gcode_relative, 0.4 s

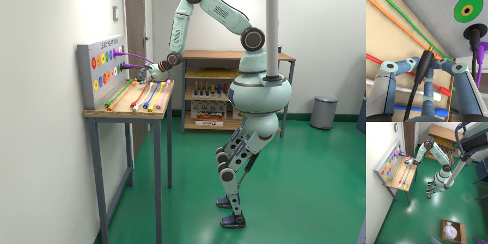R 584 -100 873, 80 -24 -56, -1 -93 37, 12, tips 0 -23 147, 12 8 143, -1 6 144. Base. Camera 273 1530 1245, 4 -93 -36, -100 -4 1

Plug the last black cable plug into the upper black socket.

G91 G1 X-13.3 Y44.3 Z34.2 A0.0 B0.0 C0.0 S11.9
M100 (thumb) 0.0 11.9 -8.3
M100 (index) -12.8 -7.3 -11.6
M100 (middle) 13.0 -7.5 -14.0
